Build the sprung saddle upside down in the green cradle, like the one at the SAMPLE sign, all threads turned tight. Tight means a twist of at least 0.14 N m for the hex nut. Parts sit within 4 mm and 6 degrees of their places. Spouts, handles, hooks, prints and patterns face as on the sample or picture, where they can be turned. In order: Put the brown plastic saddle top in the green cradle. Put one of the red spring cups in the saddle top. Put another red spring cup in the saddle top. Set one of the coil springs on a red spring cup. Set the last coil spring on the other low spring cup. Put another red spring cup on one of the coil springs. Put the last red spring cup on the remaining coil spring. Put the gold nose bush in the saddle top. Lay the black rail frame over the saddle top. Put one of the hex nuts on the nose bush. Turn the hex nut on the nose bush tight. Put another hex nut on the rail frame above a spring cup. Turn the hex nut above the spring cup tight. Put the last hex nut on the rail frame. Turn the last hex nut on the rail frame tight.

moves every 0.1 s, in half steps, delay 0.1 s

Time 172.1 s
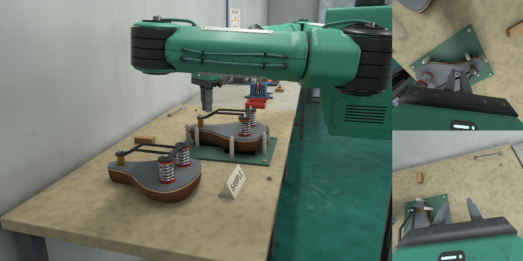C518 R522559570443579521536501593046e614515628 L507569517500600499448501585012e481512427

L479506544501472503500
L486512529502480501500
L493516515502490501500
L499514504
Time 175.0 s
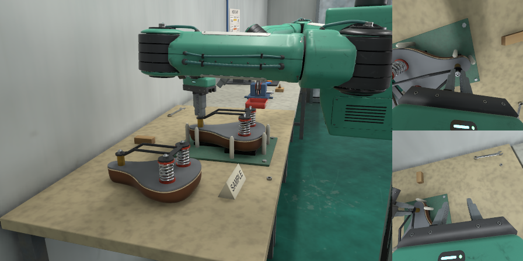C518 R522559570443579521536501593046e614515628 L502576528499600499436500577012e483515436

L501500498500614500500
L501500498500616500500
L501500498502614501500e500500500
L501500498502612501500
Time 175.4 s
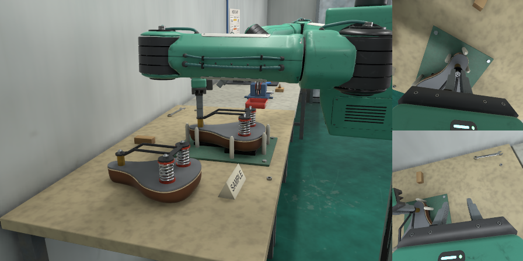C518 R522559570443579521536501593046e614515628 L502576528499600499523501597012e483516436

L501500498502614501500
L503500499502612501500
L503500499502612501500
L503500499502616501500
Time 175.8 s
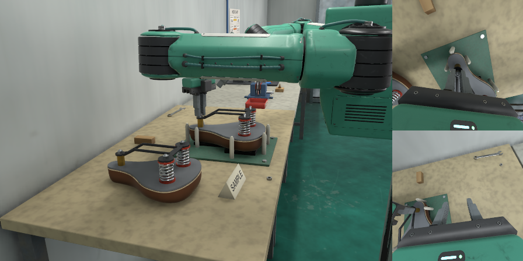C518 R522559570443579521536501593046e613515628 L502576528499600499587501549012e483517436

L503500499500614500500
L503500499500614500500
L503500499502614501500
L503500499502614501500
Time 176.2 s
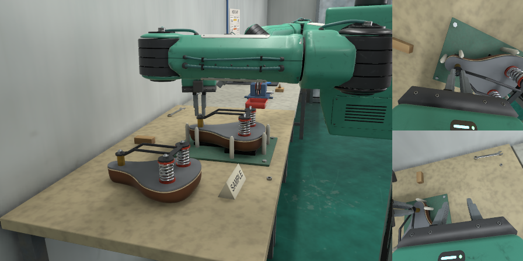C518 R522559570443579521536501593046e613515628 L502576528498600499595501467012e483518436

L503500499500612500500
L503498499500614500500
L503498499502614501500
L503498497502614501500
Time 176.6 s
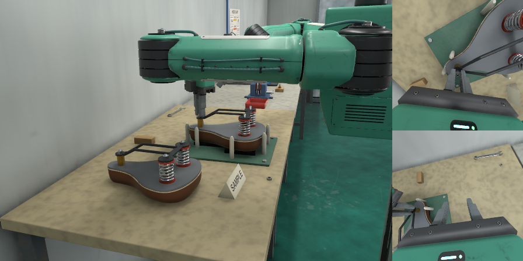C518 R522559570443579521536501593046e614515628 L502576528498600499540500408012e483518436

L503498497500614500500
L503498497500616500500
L503498497500614500500
L501498496500614500500
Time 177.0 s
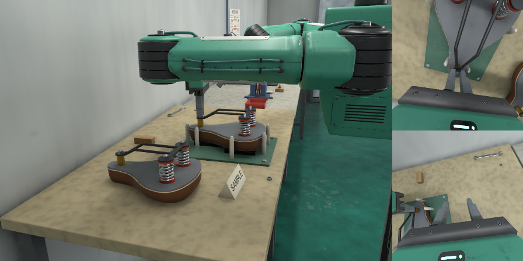C518 R522559570443579521536501593046e614515628 L502576528498600499459499409012e483519436

L501498496500614500500
L501498496500616500500
L501498496500614500500
L501498498500606500500
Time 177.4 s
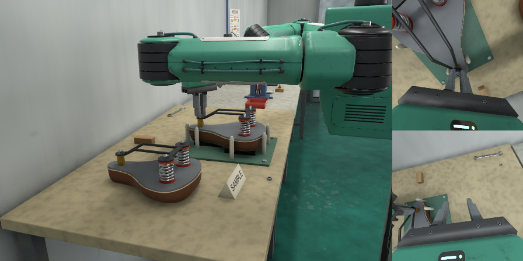C518 R522559570443579521536501593046e614515628 L502576528499600499405498469012e483520436

L501498498500568500500
hold
hold
hold
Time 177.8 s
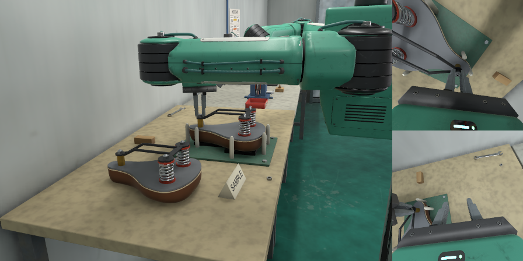C518 R522559570443579521536501593046e614515628 L502576528499600499400499499012e483520436

L501498496500500500510
L501496496500500500508
hold
hold
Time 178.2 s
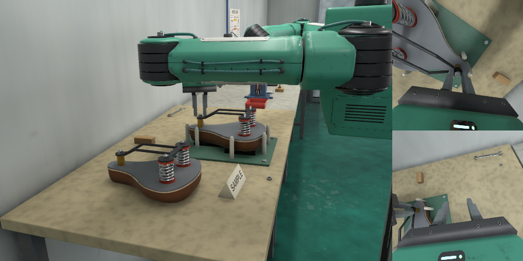C518 R522559570443579521536501593046e613515628 L502576527499600499400499499020e483520436

L501498498502494501500
L500496500502484501500
L501494498500458500500
L501494498500422500500e502492507
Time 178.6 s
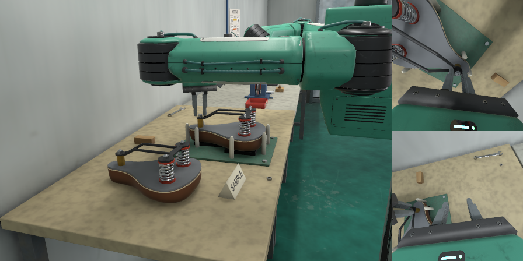C518 R522559570443579521536501593046e613515628 L502575528498600500401498484020e483519436

L501498498500398500500
L501498498500388500500
L501498496500386500500
L501498496500386500500
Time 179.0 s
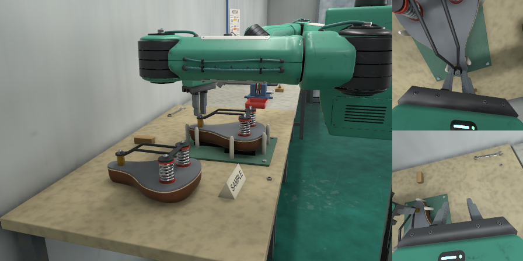C518 R522559570443579521536501593046e614515628 L502575528498600499441499419020e483518436

L501498498500386500500
L501498498500386500500
L503498499500384500500
L503498497502386501500
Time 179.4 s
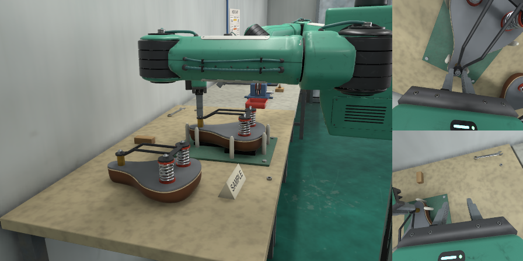C518 R522559570443579521536501593046e614515628 L501575528498600499511499401020e483518436

L501498496502388501500e500496500
L501498496500386500500
L501498498500384500500
L501500498500386500500
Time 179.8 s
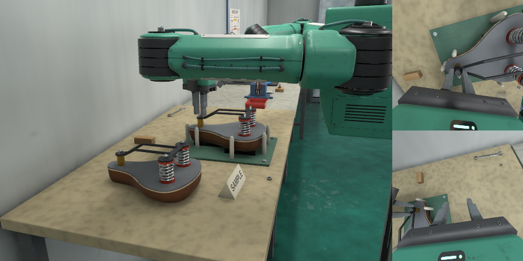C518 R522559570443579521536501593046e613515628 L502575528498600499581501441020e483517436

L501498498500388500500
L501498496500386500500e501494503
L501498496502386501500
L503498499502388501500
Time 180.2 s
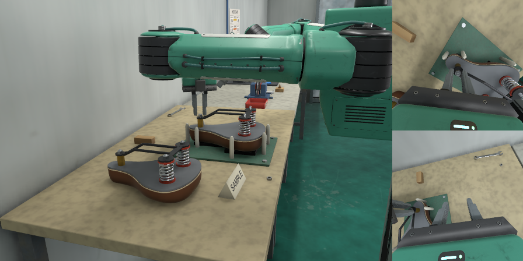C518 R522559570443579521536501593046e614516628 L502575527498600499595502530020e483516436

L501496498500386500500
L501498498501386498500
L501498498500388500500
L501498498500386500500
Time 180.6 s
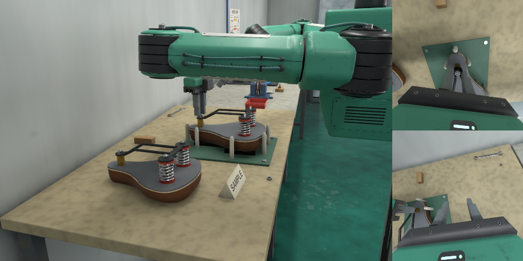C518 R522559570443579521536501593046e614516628 L501575528499600500542501591020e483516436

L501498498500386500500
L501500496500386500500
L501500496500402500500
L501500496500434500500
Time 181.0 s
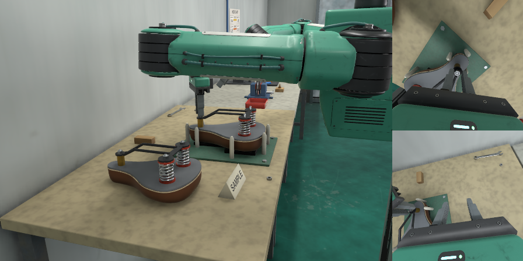C518 R522559570443579521536501593046e614516628 L501575528498600500472500596020e483515436

L501500498500462500500
L503500499500484500500
hold
hold
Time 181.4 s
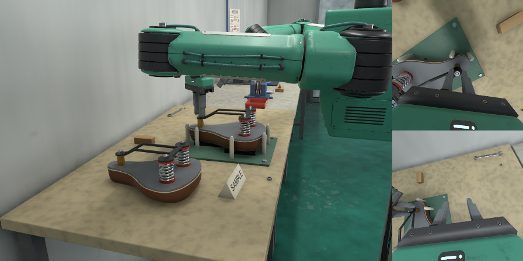C518 R522559570443579521536501593046e614516628 L502576528498600499449500586020e483515436

hold
hold
L501498496500500500480
hold
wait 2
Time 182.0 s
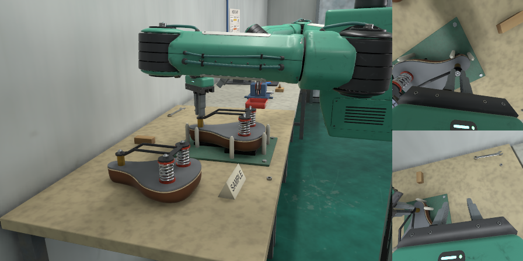C518 R522559570443579521536501593046e614516628 L502576528498600499449500586012e483515436

L501498498500506500500
L501498498500528500500
L501498498502554501500
L501498498502582501500
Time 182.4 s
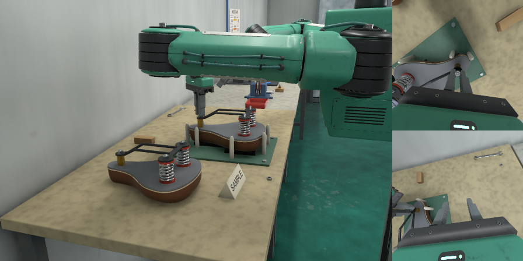C518 R522559570443579521536501593046e614516628 L502576528498600499461500592012e483515436

L501498498500602500500e500498500
L501498498500612500500
L501498498502612501500
L501498498502614501500
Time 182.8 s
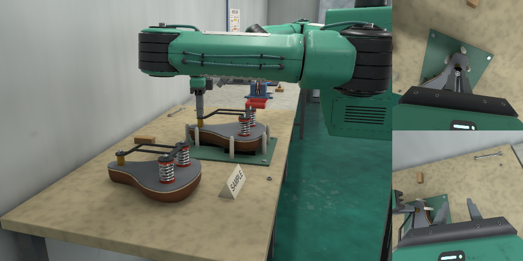C518 R522559570443579521536501593046e614515628 L502576528499600499523501597012e483515436

L501498498500614500500
L501498498500614500500
L501498498502614501500
L501500498502614501500
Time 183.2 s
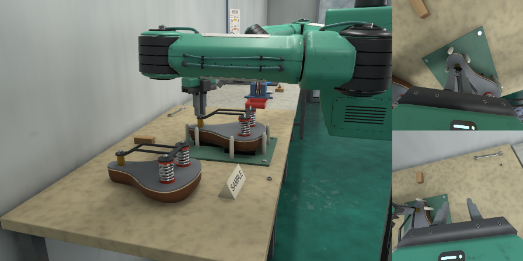C518 R522559570443579521536501593046e614515628 L502576528499600499592502538012e483517436

L501500498502614501500
L501500498500614500500
L501500498500614500500
L501500498502614501500
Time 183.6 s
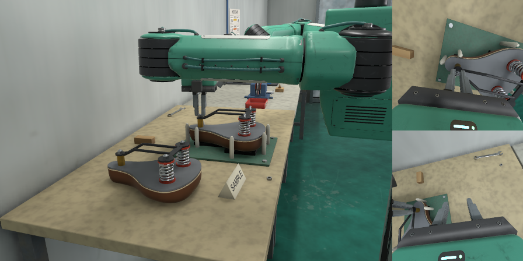C518 R522559570443579521536501593046e614515628 L502576528498600499590501457012e483518436

L501500498500614500500
L501500498500614500500e500500500
L501500498500614500500
L501500498500614500500
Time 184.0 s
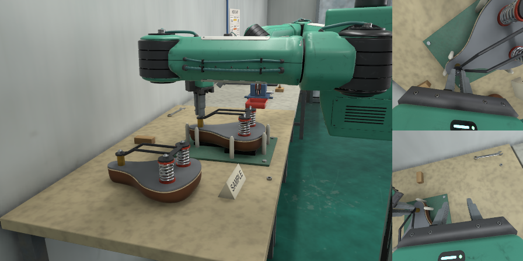C518 R522559570443579521536501593046e614515628 L502576528498600499539500408012e483518436

L501500498500614500500
L501500498500614500500
L501500498500614500500
L501500496500614500500
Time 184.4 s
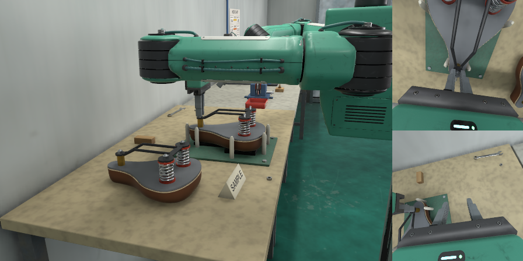C518 R522559570443579521536501593046e614515628 L502576528498600499449499414012e483519436

L501500496502616501500
L501500496500614500500
L501500496500606500500
L501500498500568500500
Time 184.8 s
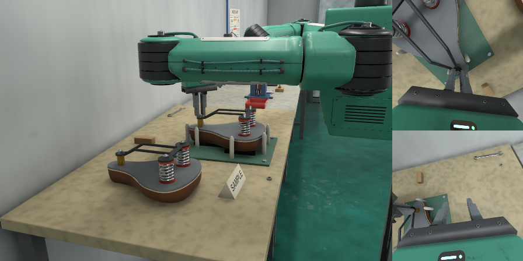C518 R522559570443579521536501593046e614515628 L502576528499600500402498480012e483519436

L501500498500526500500
hold
hold
L501500496500498500510
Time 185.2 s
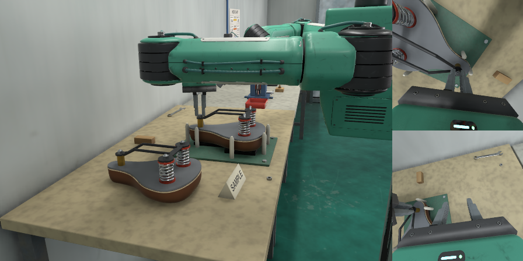C518 R522559570443579521536501593046e613515628 L502576528499600499400499501012e483520436

L501498496500498500508
hold
L501496498
L501496498502498501500
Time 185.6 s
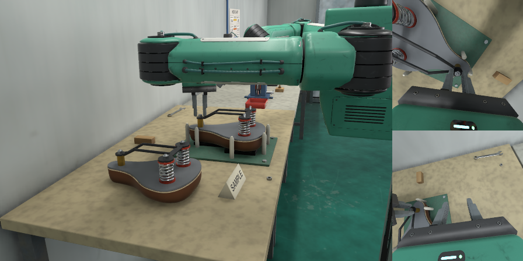C518 R522559570443579521536501593046e613515628 L502576527499600499400499500020e483520436

L501496498502488501500
L501494498500472500500
L501494498500440500500e502492507
L503496499500408500500
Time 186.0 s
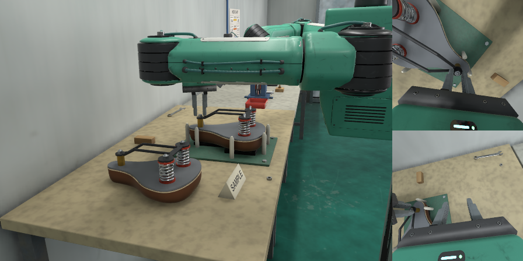C518 R522559570443579521536501593046e614515628 L501575528499600500401498485020e483519436

L503498497500392500500
L501500496500388500500
L499500496500388500500
L501498498500386500500
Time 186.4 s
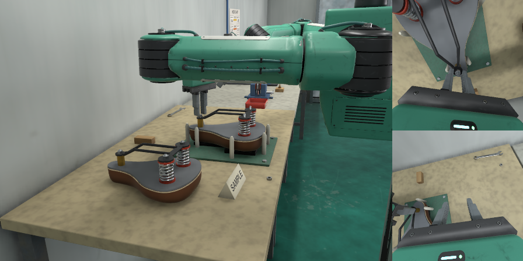C518 R522559570443579521536501593046e614515628 L502575528498600499433498426020e483518436

L501498498501386498500
L501498498501386498500
L501498496500386500500
L503498497500386500500
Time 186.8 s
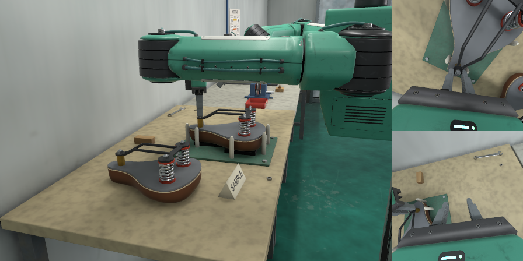C518 R522559570443579521536501593046e614515628 L501575528499600499520500402020e483518436

L503498497500388500500e501490503
L501500498500386500500
L501498498500386500500
L501496498502386501500
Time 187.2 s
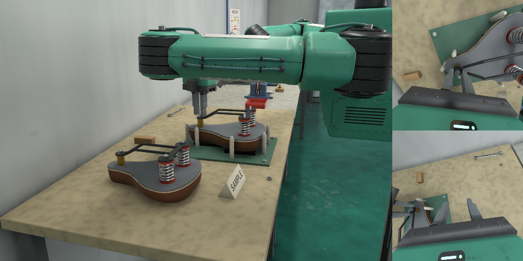C518 R522559570443579521536501593046e614516628 L502575528499600499580501440020e483516436

L501498498500388500500
L501498498500388500500
L501498496500386500500
L501498496500386500500
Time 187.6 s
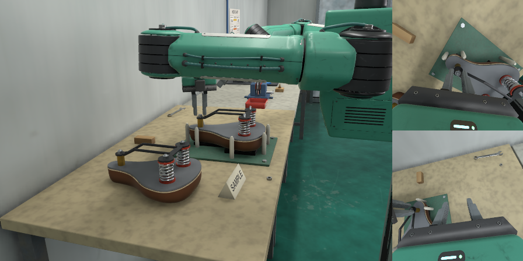C518 R522559570443579521536501593046e614516628 L501575528499600500596502529020e483516436

L501500496500386500500
L503498499500384500500
L503498499500386500500
L501498498500386500500
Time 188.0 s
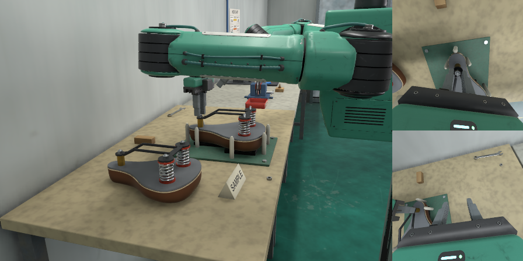C518 R522559570443579521536501593046e614516628 L502575528498600500542501591020e483515436

L501498496500388500500
L501498496500392500500
L501500498500418500500
L501502498500446500500
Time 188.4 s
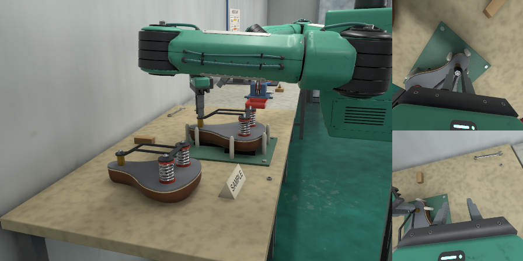C518 R522559570443579521536501593046e614516628 L502575527498600499466500594020e483514436

L501502498500474500500
hold
hold
hold
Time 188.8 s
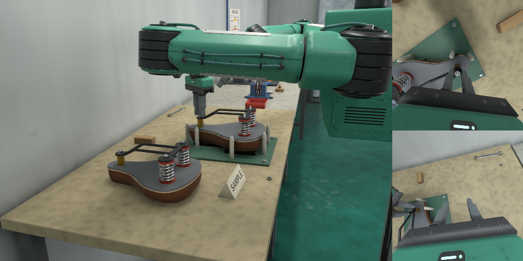C518 R522559570443579521536501593046e614516628 L501576528498600499450500587020e483514436

hold
L503498499500500500480
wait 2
L501498498
L501498498502504501500
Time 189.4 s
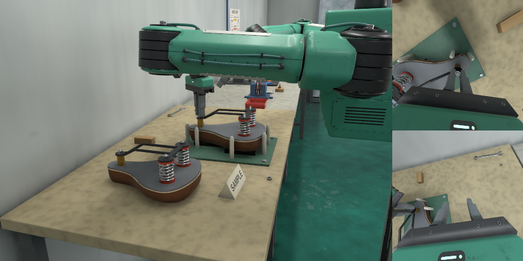C518 R522559570443579521536501593046e614516628 L502576528498600499450500587012e483514437

L501498498502524501500
L501498498500552500500
L501498498500580500500
L501498498500602500500
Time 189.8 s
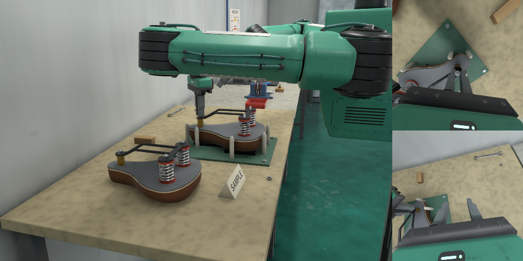C518 R522559570443579521536501593046e614516628 L502576528498600499474500597012e483515436

L501498498502612501500
L500498500502614501500
L500498500502614501500e501502504
L500498500502612501500
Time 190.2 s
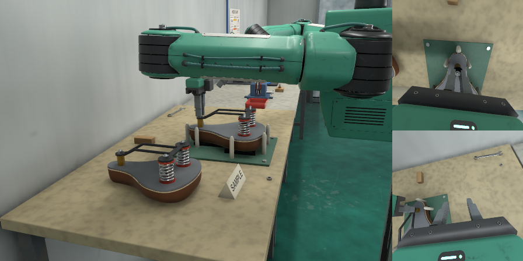C518 R522559569443579521536501593046e614516628 L502576528498600499560502580012e483516436

L502498501502614501500
R501500498 L502498501502614501500
L502498501502616501500
L502498501502614501500
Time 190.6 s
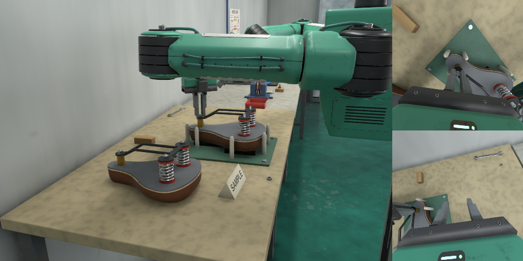C518 R522559570443579521536501593046e614515628 L502576528498600499598502519012e483516436

L503498499500614500500
L503498499500612500500
L504500499500614500500
L504500499503614499500
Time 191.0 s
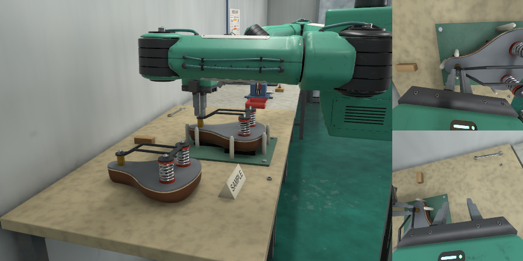C518 R522559570443579521536501593046e614516628 L501576528498600499574501433012e483518437

L504500499501616498500e500500500
L504500499500616500500
L505500497500614500500
L505500497500614500500
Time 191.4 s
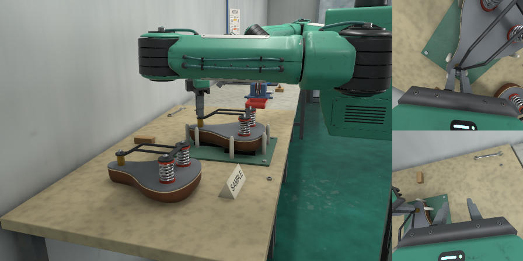C518 R522559570443579521536501593046e614515628 L501576528498600499498499400012e483517436

L503500497500612500500
L503500497501614498500
L503500497500616500500
L503500497500614500500
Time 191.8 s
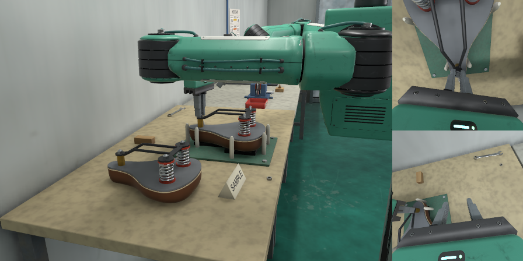C518 R522559570443579521536501593046e614515628 L502576528498600500432499426012e483518436

L503500497500614500500
L501500496500606500500
L501500496500566500500
L501498496500526500500
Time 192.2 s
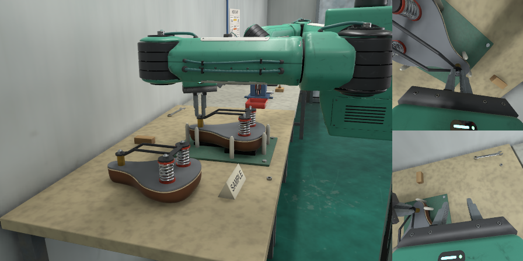C518 R522559570443579521536501593046e614515628 L502576528498600500400498498012e483519436

hold
hold
L501498496500498500510
L501498496500498500508
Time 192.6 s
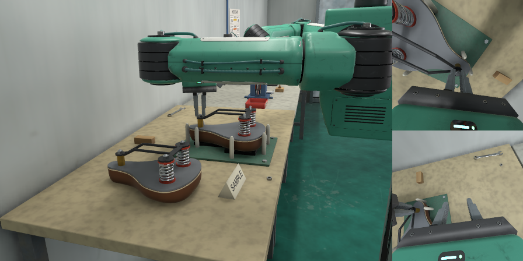C518 R522559570443579521536501593046e613515628 L502576528498600500400498500012e483519436

L501498496500500500500
hold
L503498499500498500500
L501494498500488500500
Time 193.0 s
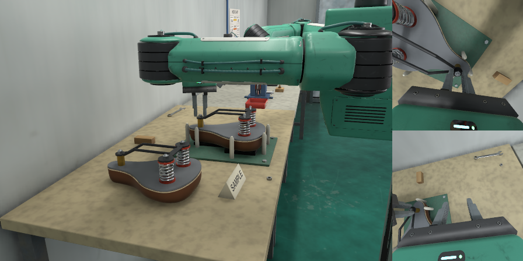C518 R522559570443579521536501593046e613515628 L502576527499600500400499499020e483519436

L501492498500472500500
L501494498500440500500
L503496499500408500500
L501498498500392500500e501490503
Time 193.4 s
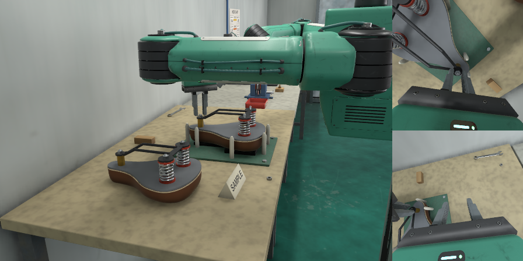C518 R522559570443579521536501593046e613515628 L502575528499600499405498468020e483519436

L501498498500388500500
L501498496500388500500
L503498497500386500500
L501498496500386500500
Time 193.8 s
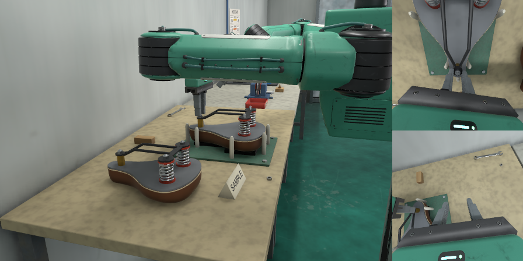C518 R522559570443579521536501593046e614516628 L502575528498600499469499405020e483517436

L501498498502386501500
L501498498502386501500
L501498498500386500500
L501498498501386498500
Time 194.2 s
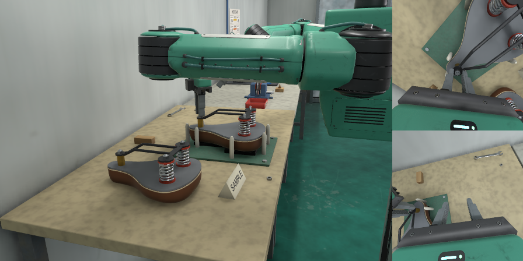C518 R522559570443579521536501593046e613516628 L502575528498600499540500408020e483517436

L503498499500386500500
L503498497500386500500
L501498496500388500500
L501498496502384501500
